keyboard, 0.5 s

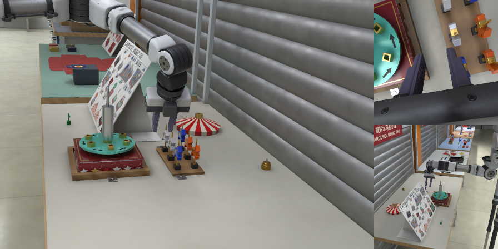R -38 388 1141, -11 90 42, 97 1 23, 32. Base. Camera 509, 2 31 95, 100 -7 0

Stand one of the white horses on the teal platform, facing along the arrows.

> d26 f13 w15 k1 q4
